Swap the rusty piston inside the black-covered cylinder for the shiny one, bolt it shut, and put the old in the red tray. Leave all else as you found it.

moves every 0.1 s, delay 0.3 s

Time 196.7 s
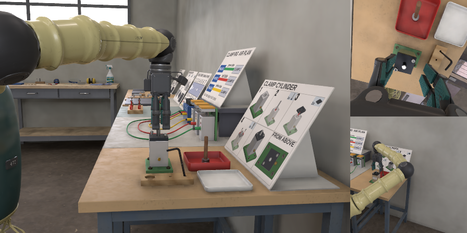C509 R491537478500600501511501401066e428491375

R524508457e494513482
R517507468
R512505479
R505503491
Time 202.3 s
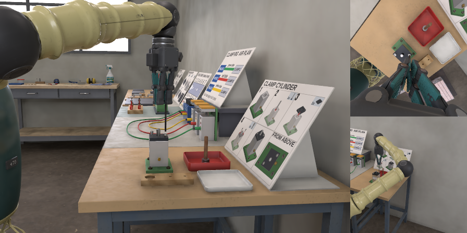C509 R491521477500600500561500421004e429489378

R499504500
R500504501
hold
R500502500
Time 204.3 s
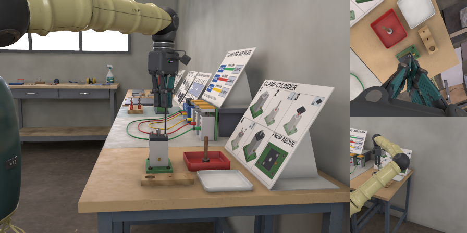C509 R492523482500600501414500449004e421472385

R505501499499555499500e487478514
R505501498499556500500e487478515
R504501497499557500500e486477517
R503501496498558500500e484476519
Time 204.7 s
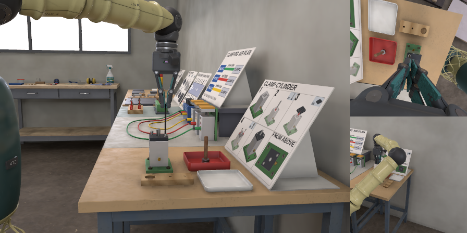C509 R494523482500600501402500521004e416463390

R502501495498559500500e483476520
R502501494499559500500e482476521
R501501494499558500500e481476523
R499501495499558500500e481476525
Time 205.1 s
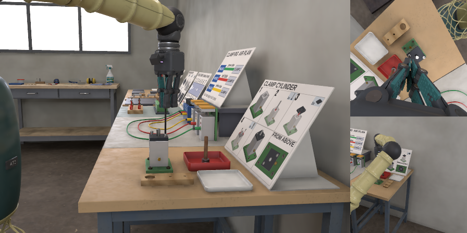C509 R496523481500600500452500588004e409453398

R498501495499558500500e479476527
R497501495499559500500e478476530
R496501496499559500500e478477533
R495501497499558500500e477478537
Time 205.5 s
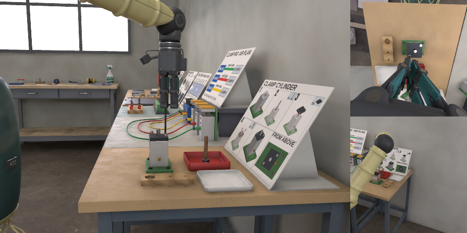C509 R496523478500600500537500593004e401443408

R494501499499558500500e477480541
R494501500498559500500e477482545
R495501501498558500500e478484549
R495501501498556500500e480487550
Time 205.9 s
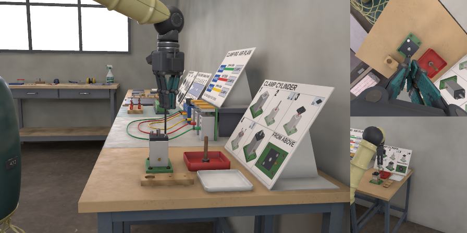C509 R494524477500600501598500519004e391434423

R495501502498552500500e482491549
R496501502499543500500
R498500502499531500500
R499499501499519501500
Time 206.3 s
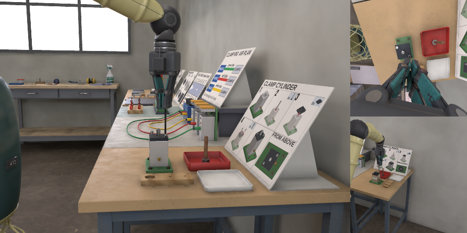C509 R492524477500600501585500447004e383428443

R500496501499506501500
R500492500499498500500
R499489500
R499490500
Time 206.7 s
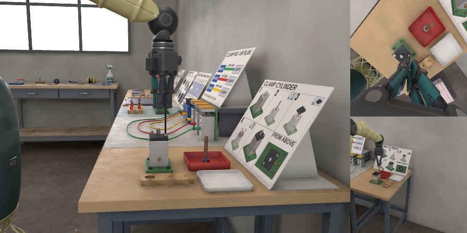C509 R491524478500600501557501418004e380427452

R500494500500499500500
hold
hold
R500500501
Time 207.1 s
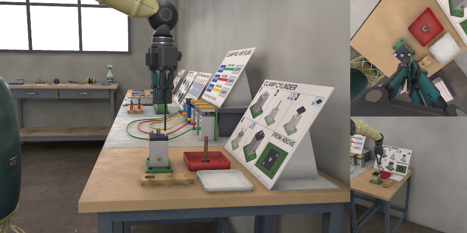C509 R491520478500600500559500419004e379427452

hold
R500500500500499500500
R501500500500492500500e504500488
R502500500500481500500
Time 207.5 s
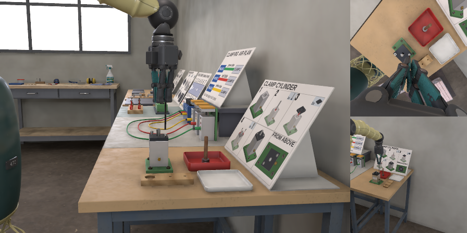C509 R491520478500600500560500420004e379427452

R503500499501467501500
R503500498501456501500e515506460
R504500498501449500500e517509454
R504500499500445500500e520513453
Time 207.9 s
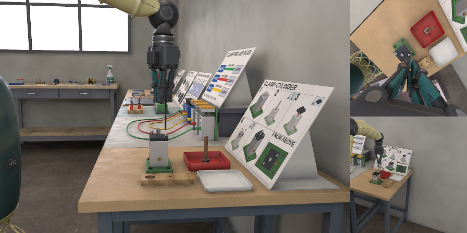C509 R492520478500600500580500440004e382427444

R505500501500443500500e522516455
R505501501501442500500e523518458
R504501502501442501500e523520462
R503500503501442501500e523521465
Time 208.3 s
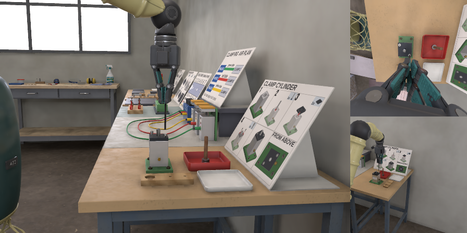C509 R494519477500600500599500517004e390433424

R503500505501442500500e523522469
R503501505500442500500e522523472
R501501505500442500500e522524475
R500501506501442500500e521524476
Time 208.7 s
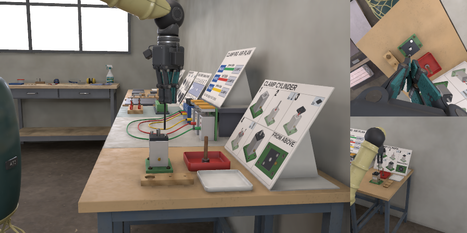C509 R495519478500600500559500581004e400441409

R499501506501442501500e520524479
R498501505500443501500e519524482
R497501504500442500500e517524482
R496500504501442500500e516523483
